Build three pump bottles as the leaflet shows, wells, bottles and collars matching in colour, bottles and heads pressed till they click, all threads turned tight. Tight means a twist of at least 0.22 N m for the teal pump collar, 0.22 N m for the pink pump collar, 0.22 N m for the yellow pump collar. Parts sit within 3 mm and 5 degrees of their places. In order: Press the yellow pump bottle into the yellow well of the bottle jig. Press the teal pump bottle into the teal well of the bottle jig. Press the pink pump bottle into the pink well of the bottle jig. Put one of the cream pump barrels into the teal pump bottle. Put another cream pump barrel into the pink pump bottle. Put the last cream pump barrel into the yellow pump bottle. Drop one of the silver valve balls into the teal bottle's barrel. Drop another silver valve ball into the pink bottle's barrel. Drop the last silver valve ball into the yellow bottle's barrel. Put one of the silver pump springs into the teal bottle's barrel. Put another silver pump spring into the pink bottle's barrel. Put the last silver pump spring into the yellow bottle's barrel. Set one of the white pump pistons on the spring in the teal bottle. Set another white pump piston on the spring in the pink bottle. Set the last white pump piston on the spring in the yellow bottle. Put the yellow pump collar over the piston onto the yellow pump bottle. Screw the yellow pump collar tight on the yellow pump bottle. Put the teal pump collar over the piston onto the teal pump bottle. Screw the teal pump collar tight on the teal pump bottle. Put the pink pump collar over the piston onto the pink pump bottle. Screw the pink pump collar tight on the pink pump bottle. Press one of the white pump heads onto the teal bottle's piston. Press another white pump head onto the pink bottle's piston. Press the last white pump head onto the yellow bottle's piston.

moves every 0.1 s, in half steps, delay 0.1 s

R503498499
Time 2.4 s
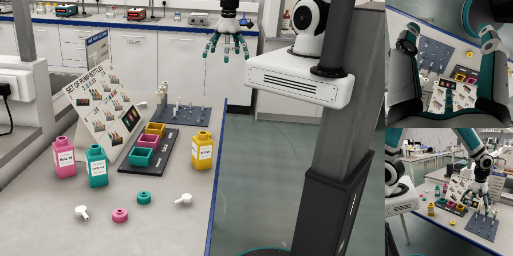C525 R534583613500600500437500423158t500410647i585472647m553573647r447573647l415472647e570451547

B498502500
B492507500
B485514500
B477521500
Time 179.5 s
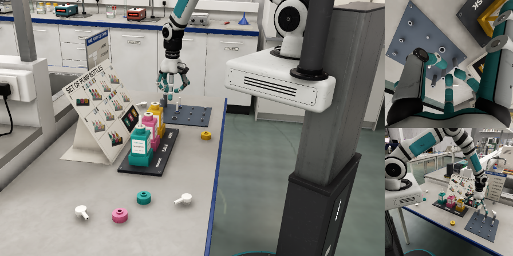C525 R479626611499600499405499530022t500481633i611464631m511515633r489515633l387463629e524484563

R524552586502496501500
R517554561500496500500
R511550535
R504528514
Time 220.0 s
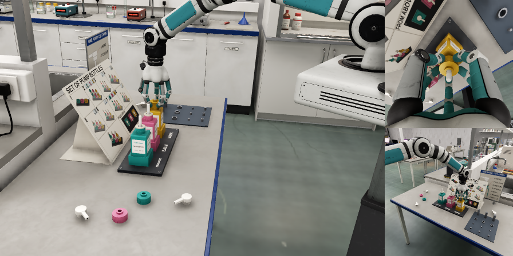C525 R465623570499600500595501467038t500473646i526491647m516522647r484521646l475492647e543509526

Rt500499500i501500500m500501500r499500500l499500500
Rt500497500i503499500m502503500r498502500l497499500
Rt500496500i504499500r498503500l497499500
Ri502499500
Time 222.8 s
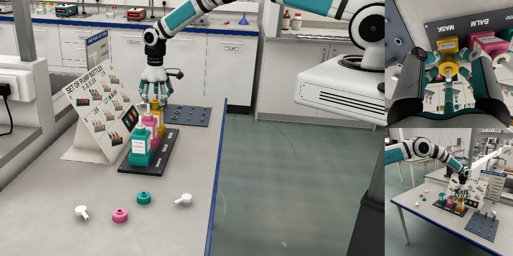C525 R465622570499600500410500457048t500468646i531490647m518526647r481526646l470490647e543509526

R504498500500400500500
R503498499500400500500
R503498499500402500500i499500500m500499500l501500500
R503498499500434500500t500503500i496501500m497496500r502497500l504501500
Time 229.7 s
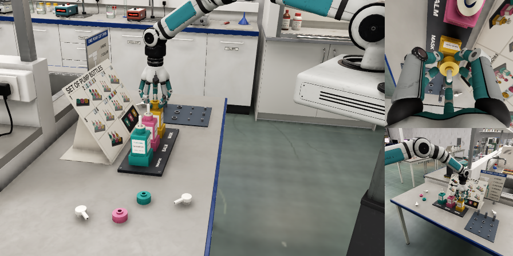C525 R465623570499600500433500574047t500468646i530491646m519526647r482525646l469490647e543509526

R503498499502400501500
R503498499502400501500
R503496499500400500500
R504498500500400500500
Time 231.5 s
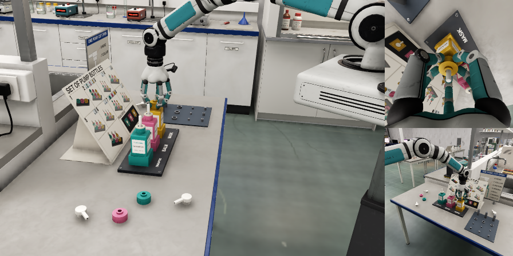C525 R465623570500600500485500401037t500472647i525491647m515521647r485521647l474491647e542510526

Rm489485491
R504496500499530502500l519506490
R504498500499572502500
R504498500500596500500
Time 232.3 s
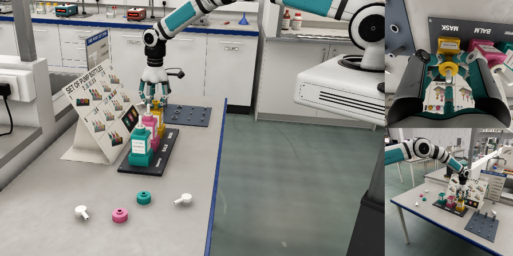C525 R465623570499600500411499454035t500474646i524492646m515520646r485521646l475493647e542510526

R504498500500600500500
R504498500498602499500
R505498498497602501500
R505498498499600502500
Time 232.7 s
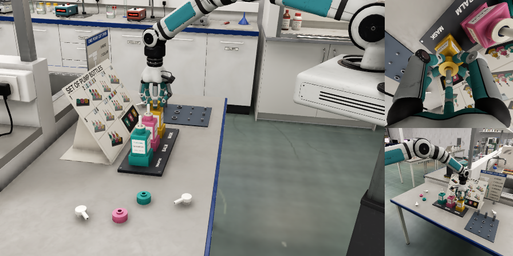C525 R465623570500600500404500529035t500474646i524492646m515520646r486521646l475493647e542510526

R505498498500600500500l519504490
R505498498498600499500
R505498498498600499500
R505498498500600500500
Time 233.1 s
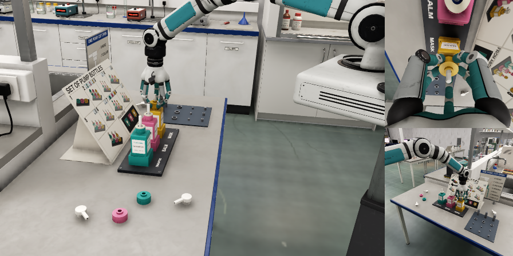C525 R465623571499600500452500588035t500474646i524493646m515520647r486521646l476493646e543510526

R505498498500600500500
R505498498498602499500t500512494i482504491r508485492l519504491
R505498498498602499500
R505498498500600500500
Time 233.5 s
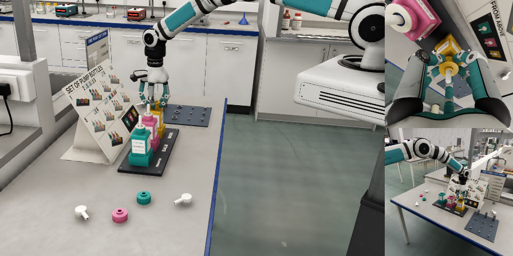C525 R465624571500600500527500596035t500474646i524492646m515520647r486521646l476492647e542510526

R504498497500600500500
R504498497497600501500
R504498497497600501500
R504498497500600500500
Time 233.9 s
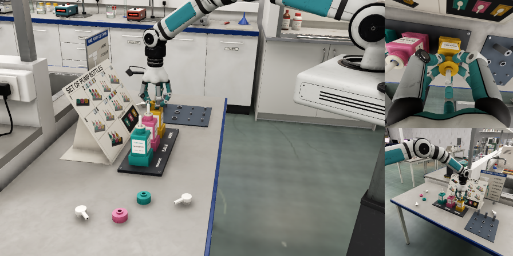C525 R465624571499600500587501550035t500474646i524492646m515520646r486520646l476492647e542510526

R504498497500600500500
R504498497498600499500
R503498499498582499500
R503498499500542500500
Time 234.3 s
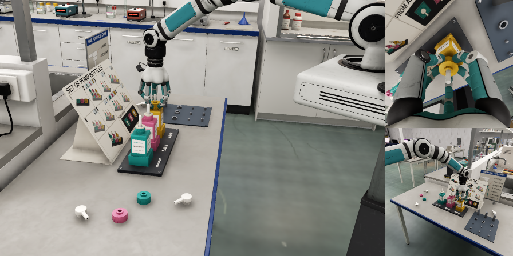C525 R465624571500600500597500478035t500473646i524492646m515520646r485520646l476492647e542510526

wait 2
Rt500510495i485504493m491488493r507489494l515504493
Rt500504498i494501498m497495498r503496498l506501498
Rt500499500i500499500m501500500r500501500l499500500
Rm500501500
R503498499i501500500m500501500r499500500
Rt500499500r499500500l499500500
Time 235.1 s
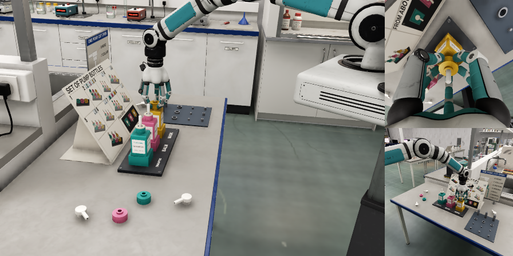C525 R465624570500600500595500467039t500471647i527491647m516521647r484522646l474491647e542510526

Rt500498500i502499500m501502500r498502500l498499500
Rt500496499i503499499m502503499r498503499l496499499
Ri503499499
Rt500499500m502502500r499502500l497499500
R504496500499496502500m502502501
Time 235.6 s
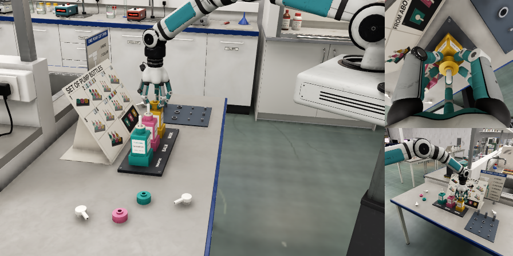C525 R465624570500600500595500467045t500468646i529490646m518524646r483524645l471490646e542510526

R504496500499462502500m501502500r499501501
R502498501502422501500r499501501
R503498499502402501500m500501500
R503498499500400500500
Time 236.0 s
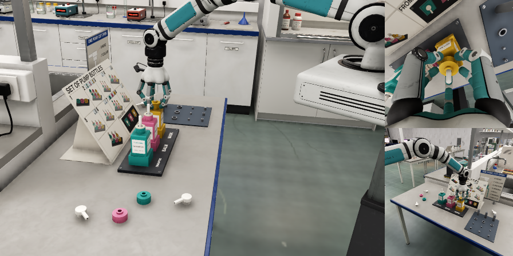C525 R465624570499600500600501507047t500468646i530490646m519526646r482525646l469490647e542510526

R504498500500400500500
R504498500500400500500
R502496501502400501500
R502498501502400501500
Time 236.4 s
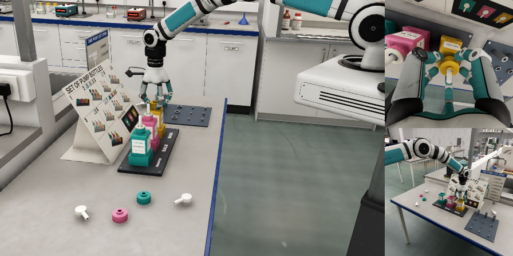C525 R465624570499600500567501574048t500468646i530490646m519526647r481525647l469490647e542510526

R504498500500400500500
R504498500500400500500
R503496499500400500500
R503496499500400500500
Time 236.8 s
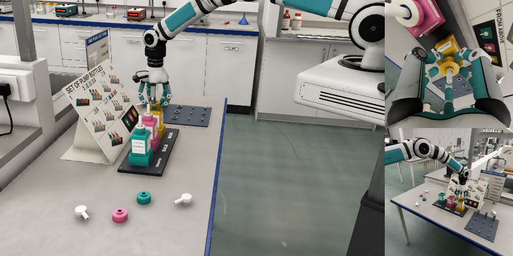C525 R465624570499600500496500600048t500468646i530490646m519526647r481525647l469490647e542510526

R503498499500400500500
R504498502502400501500
R504498502502400501500
R503498499500400500500
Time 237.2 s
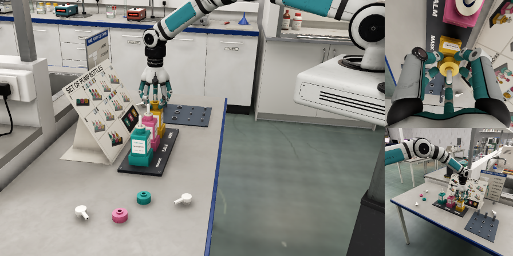C525 R465624570499600500427499569048t500468646i530490646m519526647r481525647l469490647e542510526

R503498499500400500500
R503498499500400500500
R504496500500400500500
R504498500500400500500
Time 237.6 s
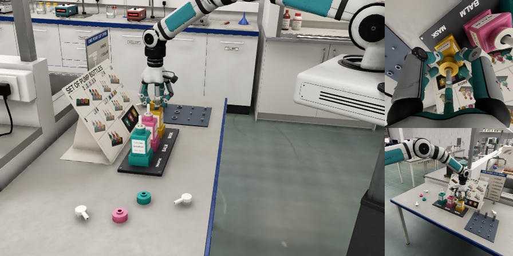C525 R465624570500600500400500498048t500468646i530490646m519526647r481525647l469490647e542510526

R502496501502400501500
R503498499502400501500
R503498499500400500500
R504498500500400500500
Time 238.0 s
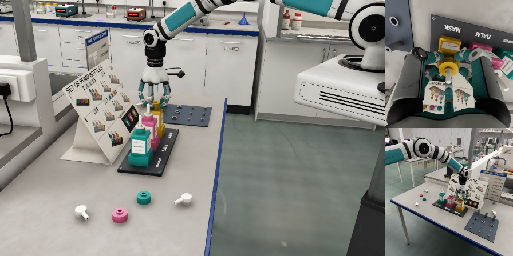C525 R465624570500600500430500429048t500468646i530490646m519526647r481525647l469490647e542510526

R504498502502400501500i501500500l501501500
R502496501502426501500t500503500i498501500m498497500r502497500l504502500
R503496499500468500500t500504500i496501500m497496500r503496500l505502500
Rt500504501m497496500r503496500l505502500
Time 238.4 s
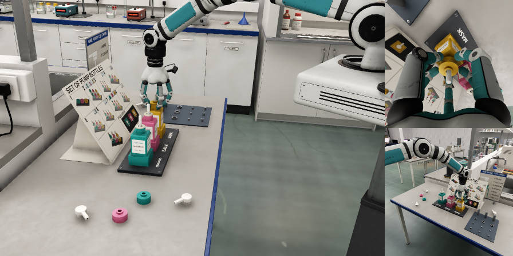C525 R465624570499600500482500402046t500469646i530490646m519526647r482525647l470490647e542510526

Rt500504501i496501501m497496500r503496500l505502500
Rt500505500i496501501m497496500r501500500l501500500
Rt500500499i496502500l500500499
Rt500505498i496502498m497496498r504494498l507502497
Rt500509496i491503495m493491494r508488494l514504494
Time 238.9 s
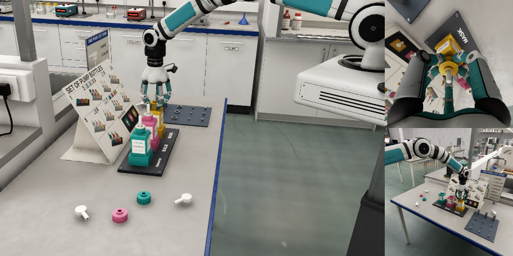C525 R465623570500600500484500401038t500473648i525492647m516521647r484523647l473492648e542510526

Rt500511495i489504494m492489493r509487493l516505493
hold
R503498499499526502500
R503498499499570502500t500510496r507488494
R504498500498596499500
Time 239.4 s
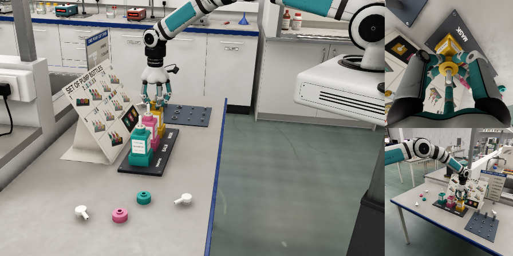C525 R465624570499600500469499405035t500474646i524492646m515520646r485521647l475492647e542510526

R504498500498602499500i488504494m491489493r507487493l515505493
R504498500500604500500t500513495i486505493m489487492r509484492l518506492
R504498500500604500500t500514494i484505492m488485491r510483491l519506491
R504498500498604499500
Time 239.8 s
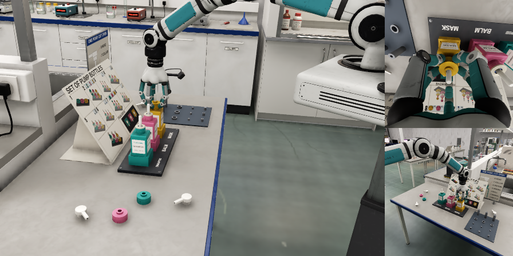C525 R465624570499600500411499455035t500475647i524492646m515520646r485521647l475492647e542510526

R504498500498604499500r510482490l519506490
R504498500499604502500m488485490
R504498500499604502500
R504498500498604499500
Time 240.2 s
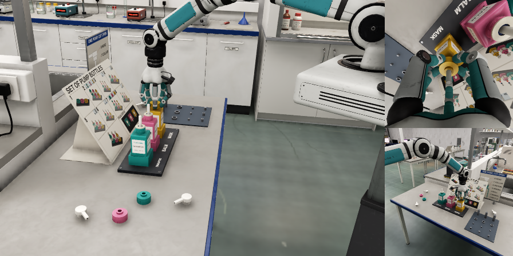C525 R465624570499600500403499523035t500475647i524492646m515521646r485522647l475492647e542510526

R504498500498604499500
R504498500499604502500
R505498498499604502500
R505498498498604499500
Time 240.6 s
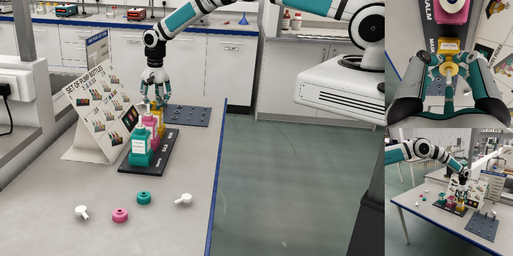C525 R465624570499600500449500586035t500475647i524492646m515521646r485522647l475493647e542510526

R504498500498604499500
R505498498500604500500
R505498498500604500500
R505498498499602502500
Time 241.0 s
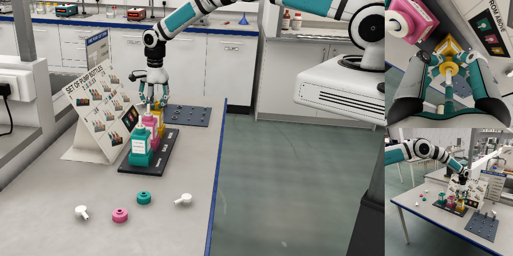C525 R465624570500600500535500594035t500475647i524492646m515520646r486522647l476493646e542510526

R505498498499592502500i484506492m486486490r508481490l518506491
R504498500498576499500
R503498499498560499500i485511491m482489490r505480490l518501491
R504498500500548500500i486514491m480490490r503479490l519497492
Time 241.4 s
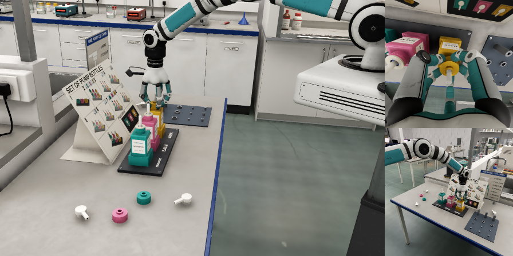C525 R465624570500600500581501559035t500475647i523488646m520518646r489522646l476497646e542510526

R504498500500532500500i488517492m479491491r501478491l520493492
Ri489518492m479492491r500477491l521491492
Rt500514493i489518492m479493491r499477491l521489491
Ri489518492m478494491r498477491l522488491
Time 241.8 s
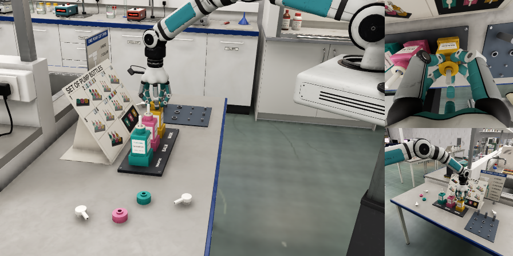C525 R465624571500600500592501539034t500474647i523488646m519516646r491523646l475499646e542510526

Rt500513494i488513493m482492492r502480492l520493492
Rt500506497i494505497m493496497r502492497l509496497
Rt500501500i499499500m501499500r501501500l500501500
Rt500499500i500499500m501500500r500501500l499500500
R503498499m500501500
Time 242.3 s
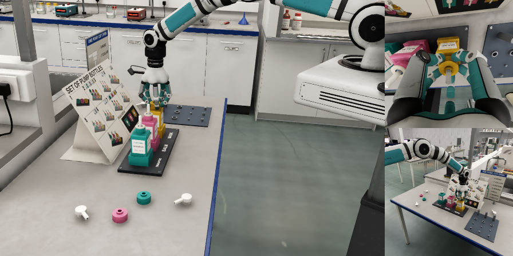C525 R465624571500600499592501539035t500473647i524488646m519517646r491523646l475498646e542510526

Ri500500499r498500500l499499500
Rt500499500i501500500m500502500r498501500l498499500
Rt500495500i505500500m502505500r495503500l495496500
Rt500495499i507501500m500508500r494502500l496495500
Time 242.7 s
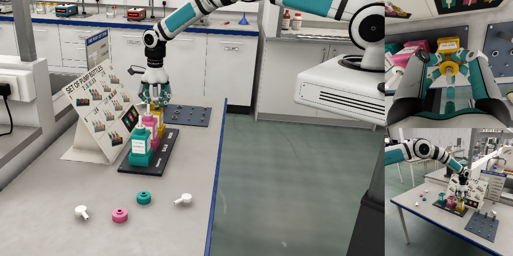C525 R465624570500600500593500538040t500471647i526487646m521519646r489525646l472498646e542510526

Rt500497499i506502500m499506500r494501500l498494500
Ri502502500m498503500
Rr497500500l500497500
Ri499501500
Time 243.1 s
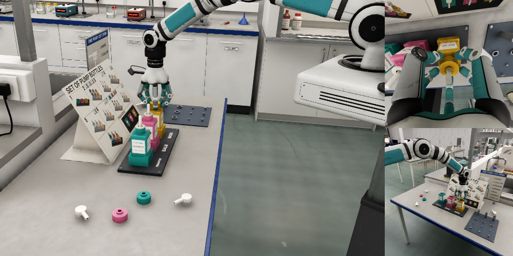C525 R465624570500600500593500538048t500467646i531489646m520525646r482526646l470492646e542511526

R503496499m499500500
Rl500499500
R503476499
R504448500t500499500i501500500m501502500r499501500l498499500
R506424497500488500500t500498500i503499500m502503500r498502500l497499500
R511414488500472500500t500498500
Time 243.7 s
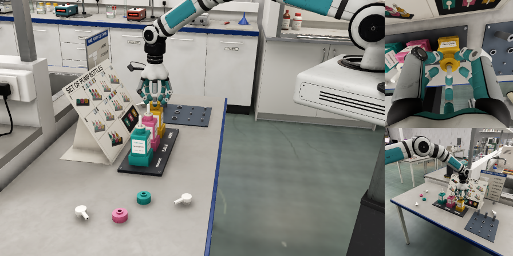C525 R465619570499600500593501538049t500467646i531490646m519526646r481527646l469490646e543506526

R521424461500456500500
R534446432500444500500
R544476415500438500500
R548500407500436500500
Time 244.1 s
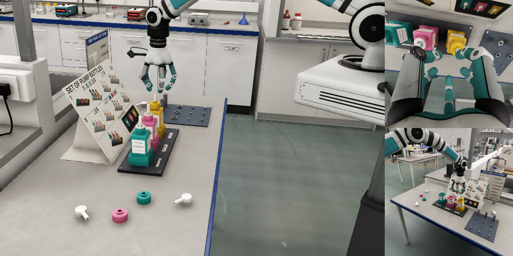C525 R469603562499600500576501565054t500465646i533489646m521528646r480528646l467489646e548489520

R547518405500436500500
R543528407500438500500
R539532407498438499500
R533532404498438499500
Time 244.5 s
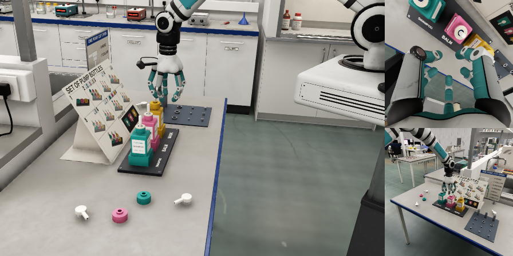C525 R479607541499600500536500593054t500465646i534489646m521528646r479528646l467489646e552478511

R525532402500438500500
R515532401500438500500
R506534401500438500500
R497534401500438500500
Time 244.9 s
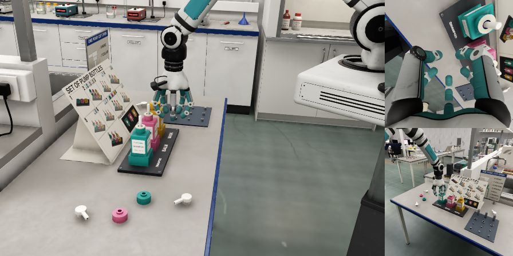C525 R484614519499600500489500599054t500465646i534489646m521528646r479528646l467489646e551475501

R487532402500438500500
R480532403500438500500
R470532404500438500500
R465532409498438499500
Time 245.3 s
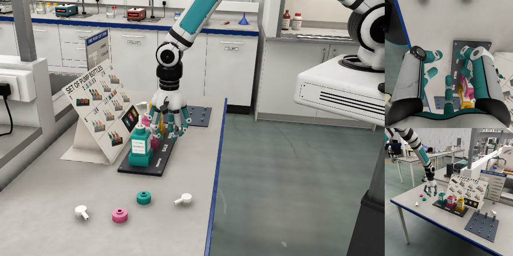C525 R481622497499600501443499582054t500465646i534489646m521528646r479528646l467489646e545480490

R462534411497438501500
R462538411499438502500
R464544415499438502500
R468552421499438502500
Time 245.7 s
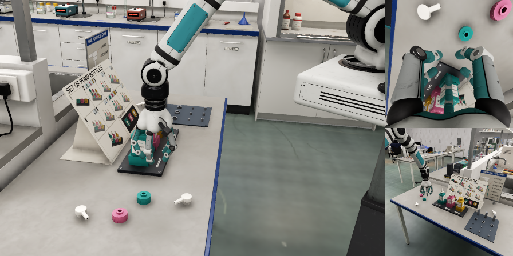C525 R472631477500600500411500546054t500465646i534489646m521528646r479528646l467489646e539490480

R475554441499448502500
R485550465499460502500
R494532486499476502500
hold
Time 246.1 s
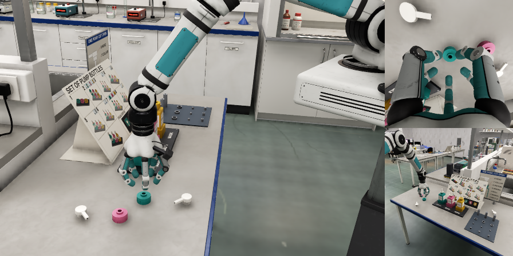C525 R467641464500600500401500511054t500465646i534489646m521528646r479528646l467489646e534503472

hold
R504498502
R502500501500500500500
R503504499
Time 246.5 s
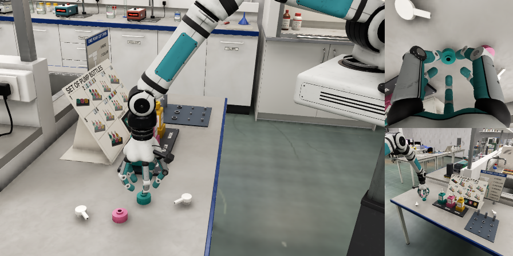C525 R466644463499600500400499504054t500465646i534489646m521528646r479528646l467489646e533504472

R504516500
R504530502500498500500
R504534502
R504532502
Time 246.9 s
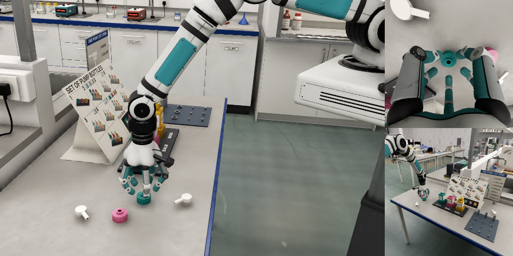C525 R466647463500600500400500504054t500465646i534489646m521528646r479528646l467489646e532508472

R502528501
R503524499
R503512499
hold
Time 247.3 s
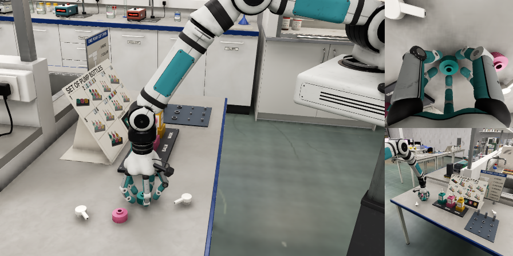C525 R466656463500600500400500503054t500465646i534489646m521528646r479528646l467489646e531513472

hold
Rt500502500i498501500m499499500r501499500l502501500
Rt500506500i495502500m497496500r503496500l505502500
Rt500509500i492503500m495493500r505493500l508503500
Rt500505500i490503500m493491500r506491500l510503500
